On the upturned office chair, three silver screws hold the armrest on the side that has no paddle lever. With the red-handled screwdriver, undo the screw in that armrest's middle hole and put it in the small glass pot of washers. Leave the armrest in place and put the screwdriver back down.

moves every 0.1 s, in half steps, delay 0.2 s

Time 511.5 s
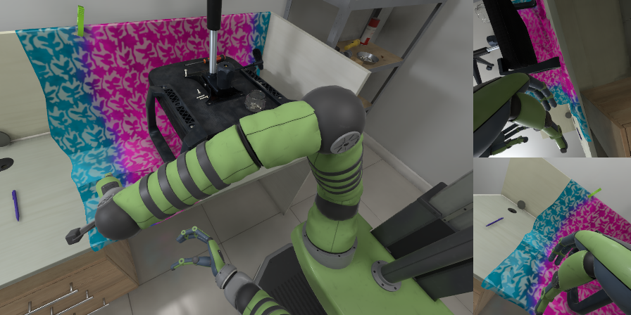C549 R432641324488598517445479581078t515494644i523587644m506587643e537550319 L471676306404526509493510401061t515497645i523422644m506421644e557587228

done
